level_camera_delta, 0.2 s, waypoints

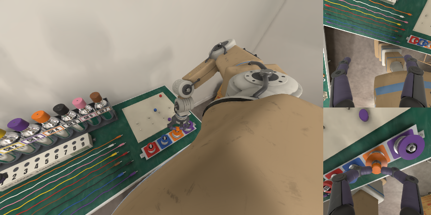R 99 592 311, 0 100 0, 100 0 2, 17, tips 0 -18 129, 0 15 130. L -330 217 -35, 0 100 0, 65 0 76, 126, tips 0 75 146, 0 -74 147. Base. Head -49 51. Camera 665, 0 77 63, 100 0 0

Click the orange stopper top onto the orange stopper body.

R502507499500500500485t500526482i500463468 L501500500500500500500 B500500500
